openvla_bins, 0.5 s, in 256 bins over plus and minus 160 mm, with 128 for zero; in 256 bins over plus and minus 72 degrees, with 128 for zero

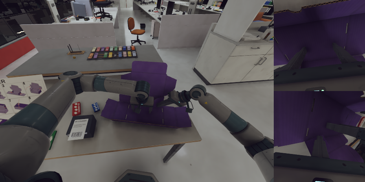R 152 98 703, -64 35 68, -75 -44 -49, 0. L 33 135 697, 3 55 84, -99 -9 10, 100. Base. Head 7 44. Camera 1382, 0 -71 -70

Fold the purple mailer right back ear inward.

149 141 91 120 127 129 0 128 128 128 128 128 128 200 128 128 128 128 128
